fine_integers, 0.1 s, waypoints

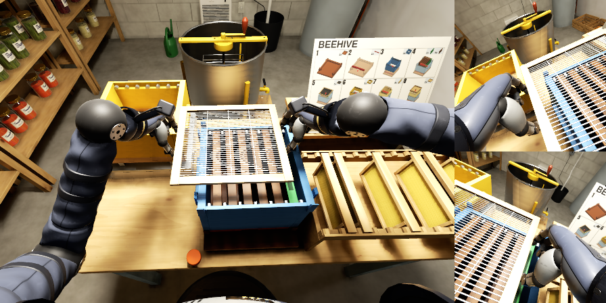R 482 -164 268, 0 30 -95, 100 -2 0, 42, tips 10 8 124, 12 87 125, 6 43 73, -10 41 65, -22 39 59. L 483 121 267, 0 -31 -95, -100 -1 0, 42, tips 10 -8 124, 12 -87 125, 6 -44 73, -10 -41 65, -21 -40 59. Base. Camera 124 -3 704, 59 -2 -81, -4 -100 0
48186,-16434,26821,-20718,-20385,-3167,4239,1003,792,12395,1222,8723,12527,604,4340,7346,-969,4074,6459,-2164,3892,5888,48279,12102,26713,20645,-20371,3237,4218,1023,-793,12381,1228,-8654,12525,636,-4368,7289,-978,-4067,6487,-2123,-3966,5880,0,0,0

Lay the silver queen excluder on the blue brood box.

44446,-20682,26070,-20462,-20620,-3261,4482,1489,729,12467,1524,8806,12549,606,4341,7358,-974,4081,6390,-2124,3893,5802,44617,6863,25933,20552,-20480,3255,4584,1522,-587,12418,1484,-8760,12528,637,-4369,7300,-982,-4066,6487,-2077,-3971,5846,-4,0,-14
